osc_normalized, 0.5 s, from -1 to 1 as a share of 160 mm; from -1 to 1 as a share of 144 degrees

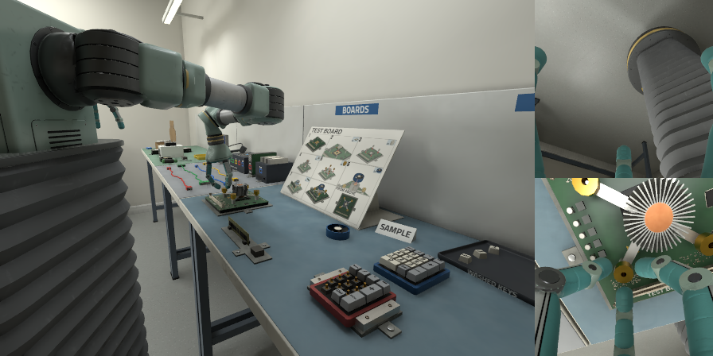R 518 -304 65, 2 -14 -99, -94 35 -7, 26, tips 0 -21 147, 18 10 146, -18 11 146. L 444 91 283, 0 0 -100, 0 -100 0, 142, tips 0 82 147, 71 -41 147, -71 -41 147. Base. Camera -410 -476 300, 97 2 -22, 1 -100 -1

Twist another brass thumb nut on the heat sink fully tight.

[-0.001, -0.002, -0.034, 0.000, 0.000, 0.000, 0.63, 0.000, 0.000, 0.000, 0.000, 0.000, 0.000, 0.000, 0.000, 0.000, 0.000, -0.002, 0.000, 0.000, 0.000, 0.000, -1.00, 0.000, 0.000, 0.000, 0.000, 0.000, 0.000, 0.000, 0.000, 0.000, 0.000, 0.000, 0.000]
